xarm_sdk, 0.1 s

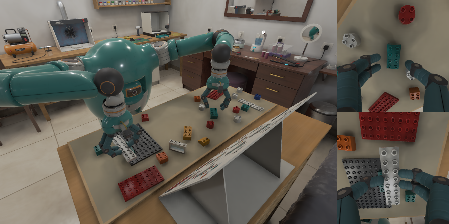R 481 -210 924, 0 -2 -100, -1 -100 2, 25, tips 0 -24 130, 12 18 131, -12 18 131. L 484 244 913, 2 2 -100, -72 -69 -3, 48, tips 0 33 146, 12 -32 147, -12 -32 147. Base. Camera 886 -332 1334, -66 50 -56, 62 79 -2
right.set_servo_cartesian([480.8, -209.7, 924.1, 179.1, -0.3, -0.4])
right.set_gripper_position(168)
right.move_thumb(0.0, -24.2, 129.8)
right.move_index(11.5, 17.8, 130.8)
right.move_middle(-11.5, 17.9, 131.0)
left.set_servo_cartesian([483.6, 243.7, 912.9, -178.3, -0.3, -46.2])
left.set_gripper_position(326)
left.move_thumb(0.0, 33.4, 145.9)
left.move_index(11.5, -32.1, 146.7)
left.move_middle(-11.5, -32.1, 146.7)
base.move(0.0, 0.0, 0.0)

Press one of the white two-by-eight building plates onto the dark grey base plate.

right.set_servo_cartesian([452.6, -151.5, 922.8, 179.4, 0.2, -1.1])
right.set_gripper_position(70)
right.move_thumb(0.0, -18.8, 127.5)
right.move_index(11.5, 13.7, 129.0)
right.move_middle(-11.5, 14.0, 128.6)
left.move_thumb(0.0, 33.3, 145.9)
left.move_index(11.5, -32.5, 147.0)
left.move_middle(-11.5, -32.5, 147.0)
base.move(-0.1, 0.2, 0.0)
